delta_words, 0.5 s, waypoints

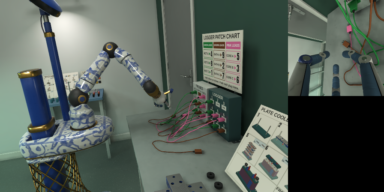R 98 427 1328, 36 65 67, -31 76 -57, 40, tips 0 -27 147, 24 14 147, -25 14 147. Base. Camera 547, -3 26 97, 99 10 0

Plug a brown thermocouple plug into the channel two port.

R right 50 down 21 away 45 ccw 2 close 1t500500500i500500500m500500500
